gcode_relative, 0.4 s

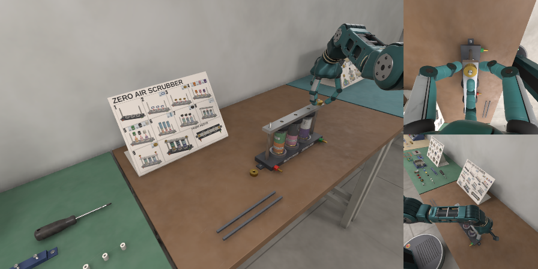R 505 -347 975, 0 0 -100, -87 49 0, 39, tips 0 -29 152, 24 14 153, -24 14 153. Base. Camera 109 435 1336, 72 -44 -53, -56 -82 -8

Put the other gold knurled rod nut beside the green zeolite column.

G91 G1 X-1.0 Y21.2 Z14.9 A0.0 B-0.1 C7.2 S40.0
